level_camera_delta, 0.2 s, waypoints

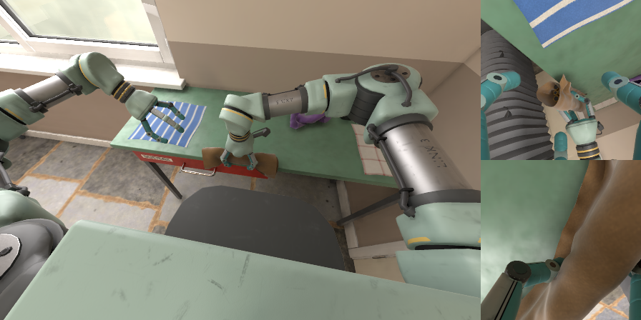R 2 491 338, 2 99 13, -16 13 -98, 48, tips 0 1 141, 36 32 146, -36 31 147. L -226 399 398, 64 76 -11, 16 0 99, 103, tips 0 60 147, 51 -30 147, -51 -30 147. Base. Head 10 56. Camera 1247, 0 83 56, 100 0 0

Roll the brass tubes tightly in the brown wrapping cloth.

R500496505490500502498t500522482i491478497m501486499 L500500500500500500501t500500500i500500500m500500500 B500500500
